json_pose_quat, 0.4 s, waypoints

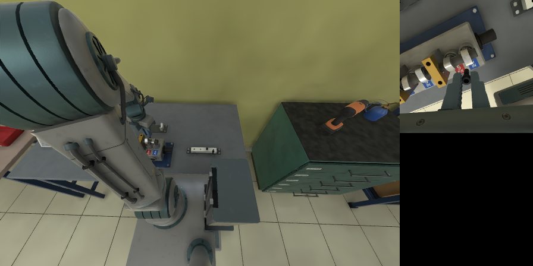R 186 -291 243, 0 0 -100, -94 34 0, 12. Base. Head -89 54. Camera -75 78 765, 1 -58 -81, -100 -2 0
{"arm": {"position": [0.186, -0.291, 0.243], "rotation": [0.003, 0.572, -0.820, 0.000], "gripper": 0.012}, "base": [0.000, 0.000, 0.000], "head": [-1.547, 0.947]}

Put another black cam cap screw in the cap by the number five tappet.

{"arm": {"position": [0.247, -0.279, 0.243], "rotation": [0.001, 0.814, -0.581, 0.000], "gripper": 0.000}, "head": [-1.546, 0.947]}
